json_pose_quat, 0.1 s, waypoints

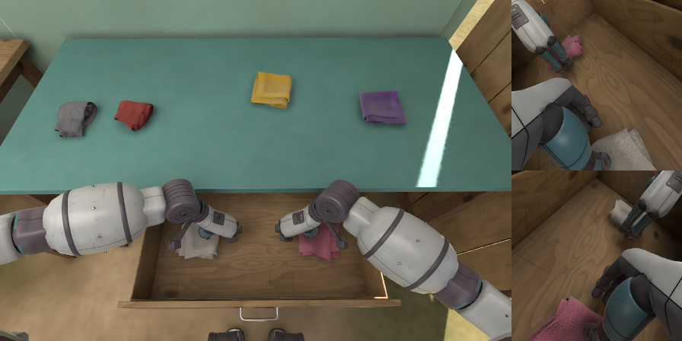R 396 -141 626, 0 -25 -97, 1 97 -25, 43, tips 21 26 153, 30 90 155, 6 90 154. L 393 123 629, 0 23 -97, 0 97 23, 43, tips 22 -26 153, 30 -90 155, 6 -90 155. Base. Head 0 60. Camera 175 0 1440, 50 0 -87, 0 -100 0
{"right": {"position": [0.396, -0.141, 0.626], "rotation": [0.003, 0.007, 0.992, -0.124], "gripper": 0.043, "thumb": [0.021, 0.026, 0.153], "index": [0.030, 0.090, 0.155], "middle": [0.006, 0.090, 0.154]}, "left": {"position": [0.393, 0.123, 0.629], "rotation": [0.000, 0.000, -0.993, -0.116], "gripper": 0.043, "thumb": [0.022, -0.026, 0.153], "index": [0.030, -0.090, 0.155], "middle": [0.006, -0.090, 0.155]}, "base": [0.000, 0.000, 0.000], "head": [0.001, 1.052]}

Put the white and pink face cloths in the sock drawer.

{"right": {"position": [0.397, -0.140, 0.632], "rotation": [0.001, 0.001, 0.992, -0.125], "gripper": 0.044, "middle": [0.005, 0.091, 0.154]}, "left": {"position": [0.392, 0.122, 0.634], "rotation": [0.002, -0.001, -0.993, -0.117], "thumb": [0.022, -0.025, 0.154], "middle": [0.006, -0.091, 0.154]}, "base": [0.000, 0.000, 0.001], "head": [0.001, 1.055]}
